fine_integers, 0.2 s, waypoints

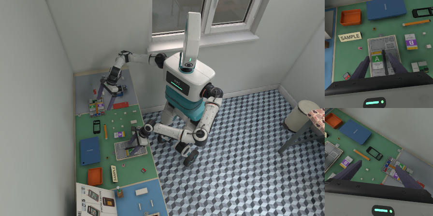R 531 -336 989, 50 -3 -86, -7 -100 0, 128. L 586 24 874, 44 -25 -86, -49 -87 0, 71. Base. Camera 950 604 2122, -47 -42 -77, -71 71 5
53123,-33587,98948,30144,-1010,8130,12800,58555,2388,87389,28096,-7389,7718,7081,0,0,0

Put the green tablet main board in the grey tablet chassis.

53125,-33586,98907,30144,-1008,8134,12800,55956,-228,87981,28094,-7410,7716,7701,-1,3,-3
